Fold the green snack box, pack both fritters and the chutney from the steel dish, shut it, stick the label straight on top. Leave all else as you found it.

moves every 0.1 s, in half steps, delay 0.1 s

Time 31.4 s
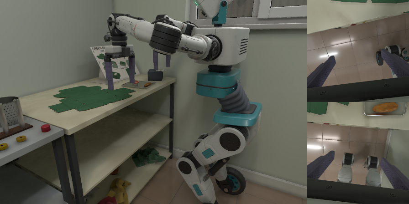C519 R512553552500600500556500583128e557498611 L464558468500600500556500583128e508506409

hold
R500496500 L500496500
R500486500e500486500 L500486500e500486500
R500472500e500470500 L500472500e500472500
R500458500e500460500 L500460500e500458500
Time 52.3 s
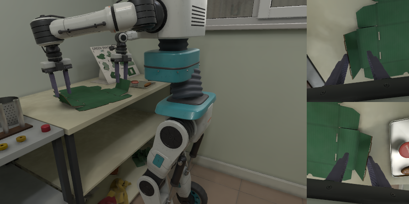C519 R448576561495600495569507572051e515496600 L383576494504600505569494572050e412500423

R499500498500500500460 L500500500502500499460
R500500500500500500460 L500502500502500499460
R500500500500500500460 L500502500500500500460
R499500498498500501460
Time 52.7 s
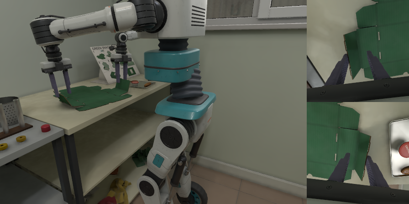C519 R448576561495600495569507572045e515496600 L383576494505600505569493572050e412500423

R499500498498500501477 L501500502500500500460
R500502500500500500500 L501500502500500500473
hold
hold
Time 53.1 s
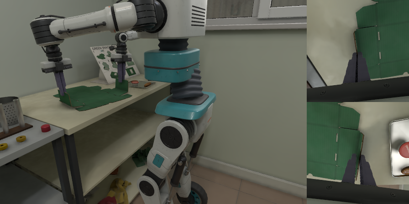C519 R448576561495600495569507572003e516496601 L384576494504600505569493572002e412500423

R498498501 L504498499
R499482503502494499500 L527478504498494501500
R498464504502490499500 L553456508498488501500
R493452497502486499500 L571446515498484501500
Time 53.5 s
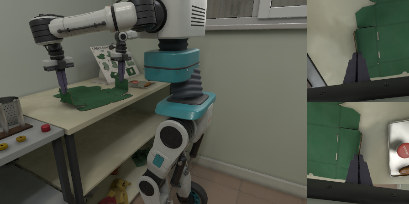C519 R448573561496600496567505574002e515496601 L387572494503600504567496574002e412499422

R487448492502484499500 L579450524498482501500
R482452481503484498500e471470486 L583458533499482498500e497478517
R480458475503482498500 L583466541499484498500
R483470471503484498500 L576476541498484501500
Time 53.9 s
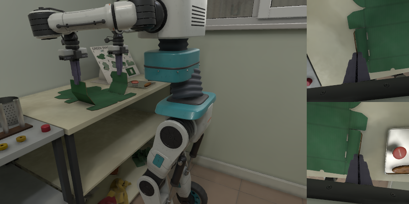C519 R445563559499600499557502582002e511490599 L404562500500600501556499583002e412495423

R485484471502486499500 L562486538498486501500
R492492481500492500500 L536494524
L513498508
R498500497
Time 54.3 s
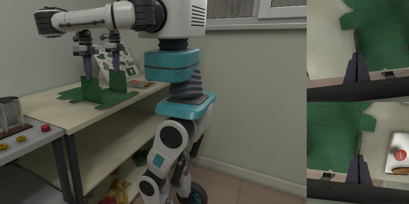C519 R443559554500600501550499587002e505488595 L415560506499600499550501587002e412493432

hold
hold
R500500500498500501538 L501500502502500499538
hold
hold
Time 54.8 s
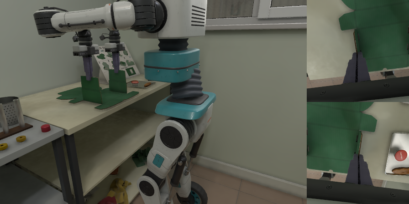C519 R443559554500600500550500587002e505488595 L415560506500600500550500587002e412493431

hold
hold
hold
hold
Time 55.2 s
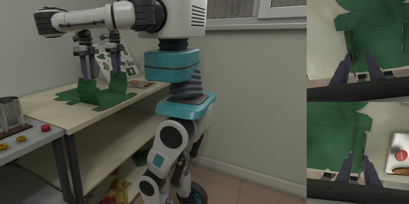C519 R443559554500600500550500587039e505488595 L415559506500600500550500587040e412493431

hold
R502500506 L495500496
R512498533497500502500 L479498473503500498500
R520496559493500504500 L458496451507500496500
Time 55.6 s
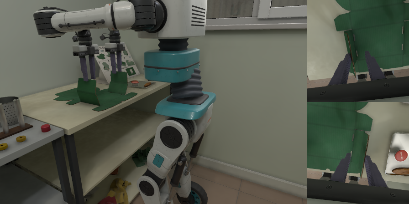C519 R443559555500600500550500587040e506488596 L415559506500600500550500587040e412493431

R499496573493500504500 L432496464507500496500
R466500578494500502500 L415500492505500497500
R434512566496500501500 L412512528503500498500
R419526545498500501500e446508469 L421526548e501506559
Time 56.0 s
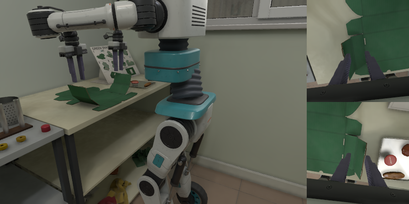C519 R441559570497600495550506587040e514489600 L401559499503600505550494587040e412494422

R435556525e450520469 L445556544503500501500e504516555
R460582512501500502500e466536475 L470582530
R481586503 L488584515
R492570498 L499570506
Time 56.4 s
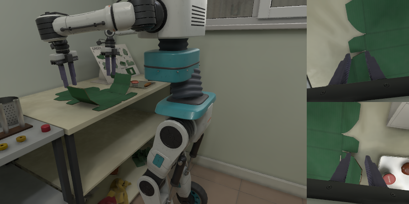C519 R428570577497600493550508586040e504494594 L388570507505600507549492587040e412498433

R498540497 L501540502
L501512502
hold
L500500500500500500500
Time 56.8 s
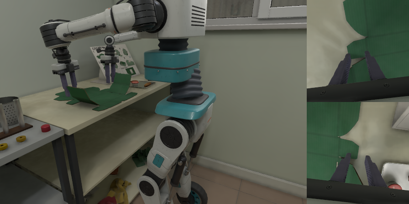C519 R427580576497600493550508587040e502499592 L388580508504600507550492587040e413503435

L500500500
R499504498 L499504498
R488528486 L493528490
R480550475 L487552485
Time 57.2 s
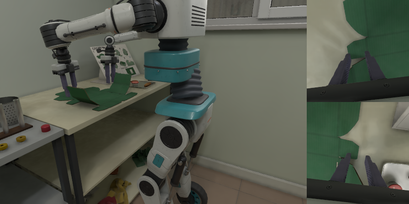C519 R426581576496600494550508586040e502499592 L388581508504600507550492586040e413503435

R484552480 L489552488
R492540491 L496538498
R493520490 L507518510
R489504481 L510504518
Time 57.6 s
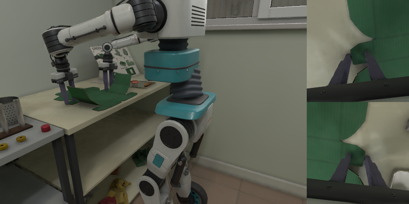C519 R424591572497600493550507587040e498505587 L386591506504600507550492587040e414508435

R490494482 L508496516
R492488484497498502500 L510488515
R490478482 L511478517503500498500
R489472481e497482502 L512472518
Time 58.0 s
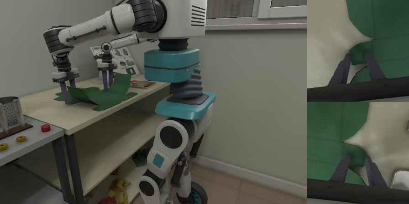C519 R423590572497600495550506587041e497505586 L386590507503600505549494587041e415508436

R487470477 L513470523
R489474476 L514474524e497484507
R494490487 L509492513
R502512499493498504500 L503512501507502496500
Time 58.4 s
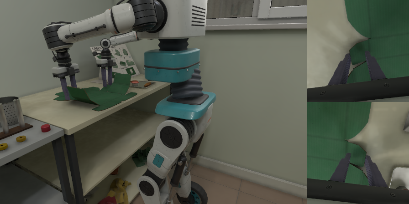C519 R422584570497600495550505587041e496501587 L387584508503600505549495587041e414505437

R504530507486500507500 L497530492513502491500
R506534508481500511500 L497534492519500489500
R502522499487500509500 L501522502514500493500
R496504491495500503500 L506504508505500497500
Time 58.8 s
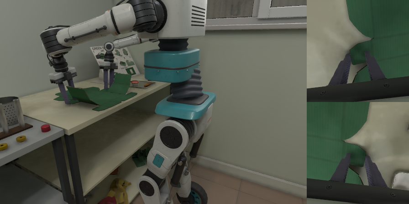C519 R423590572492599486549516586040e501505589 L386590506508599514549484586040e414508432

R492482488 L508484512
R489466483 L510466518
R487456473 L515456526
R480456463 L522456536
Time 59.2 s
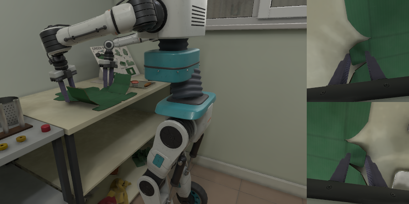C519 R423586571492599486549516586041e501504590 L387585508508599514548484586041e414507432

R475464452 L528462546
R473470453497500502500 L526470545503500498500
R474476455490500507500 L526478545511500495500
R475486456484500508500e494500494 L525486544516500492500e502502506
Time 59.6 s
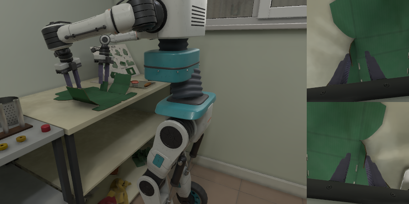C519 R417578561490598484548519585040e497501587 L392578517509598516549481585040e414504436

R477498458482500510500 L525498544517500489500e503508505
R475508459482500510500 L523508542518500490500e503514505
R477518462482500510500 L522518536518500490500e506524501
R482526469485500510500 L517526529516500492500
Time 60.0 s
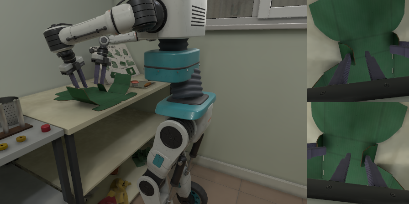C519 R412578552484594471547533582040e496503586 L398578526516594529547467582040e414506438

R489542481490500507500 L511542519510500493500
R496552491495500503500 L507552510505500497500
R499536498497500502500 L502536503
R501508502 L499510498
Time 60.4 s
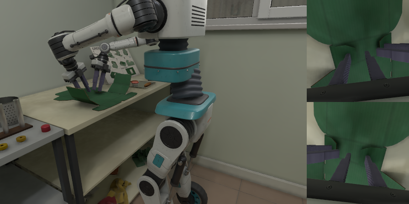C519 R410587548480591465545541580040e496510583 L400587530520591535545460579039e417513439

R501482504502500499500 L497480495
R504458509505500497500 L494458492497500502500
R511450519511500495500 L487452480490500507500
R523462530518500490500 L485462467482500510500
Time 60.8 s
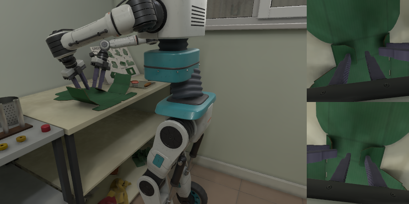C519 R411581549481592467545538580040e497508585 L399581529519592533546462580040e416511438

R541478535520500487500e510464518 L491476448479500512500
R561486529520500487500e521466527 L505486432479500512500
R579492502515500490500e535476534 L537492429484500508500e490480449
R590496473510500493500 L569496437489500505500e494484444
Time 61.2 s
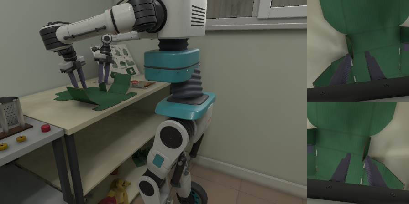C519 R421576556489598481548522585040e499501589 L399576516510598519548478585040e414505433

R594500461508500494500 L581500441491500504500
R593500459508500494500 L582500440492500503500
R593500459508500494500 L584500439492500503500
R594502461506500494500 L581502438492500503500
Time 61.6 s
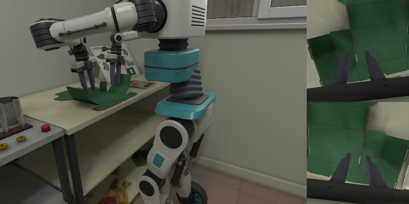C519 R439576549492599487549515586040e508498596 L414576505507599514549485586040e413503421

R595508477506500494500e535494520 L567508431492500503500
R590514497506500494500 L547514423491500501500
R569518521 L517518426
R550520534501498497500 L494520441497500499500
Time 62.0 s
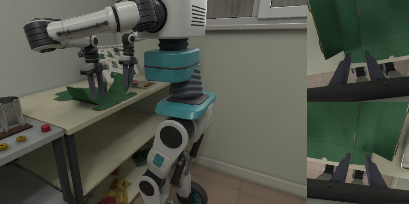C519 R462578544495600493550509586040e516497601 L430578487504600508549492587040e415503410

R525512527 L490514468
R507504510 L495504489
hold
hold
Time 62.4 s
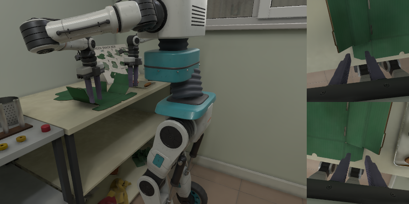C519 R467580549496600493549508587040e524498604 L428580481504600507549492587040e417503402

R496530498 L502530506e498506511
R495556496 L503556508
R496554498 L501554504
R496536498 L501536504
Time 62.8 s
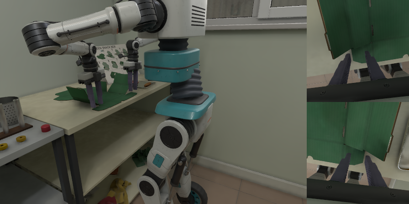C519 R466586549496600493549508587040e523501603 L429586482504600507549492587040e417505404

R493518490 L508518512
R490504482 L511504517
R492494484 L508494516
R492488484 L508488516
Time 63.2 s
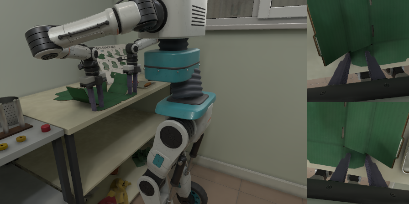C519 R466591548497600494549506587041e520504601 L429591483503600505549494587041e417508406

R490478482 L511478517
R489472481 L512472518
R487470477e489484498 L513470523
R487474477 L513474523
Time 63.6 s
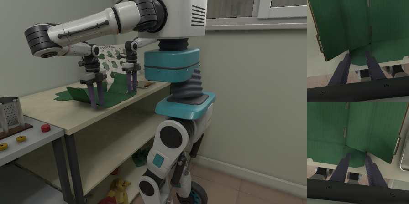C519 R465587547498600496550505587042e519502601 L429587483502600504549495587041e416507407

R493492486 L508492512
R499512498 L500512500
R503528505486498507500 L497528492516500492500
R504532507479500512500 L497532492521500488500
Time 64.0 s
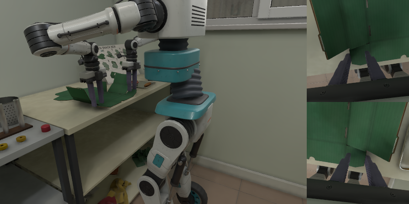C519 R465587547497600494549507587041e519501602 L429587483504600506549493587040e416506407

R501520497485500510500 L501520502514500493500
R496504491 L504504509
R491482487 L506484513
R488466482 L510466518
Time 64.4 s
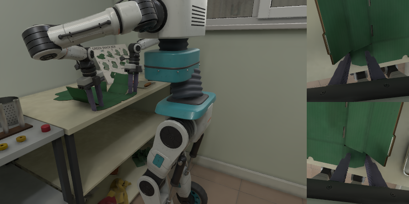C519 R466590548492599486549516586041e527503604 L429590483508599514548484586041e419508400

R484456472 L516456528
R480456463 L523456538505502497500
R472462451 L528462549e486488533
R473472453495500503500 L527472547505500497500
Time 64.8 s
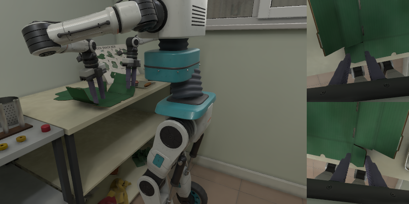C519 R463581542492599486548516586040e523500603 L432581488508599514549484586040e417505404

R475476456490500507500 L526476545511500495500
R475484456484500508500e493500497 L527486544516500492500
R475498456482500510500 L525498544518500490500
R476508461482500510500 L522508540518500490500
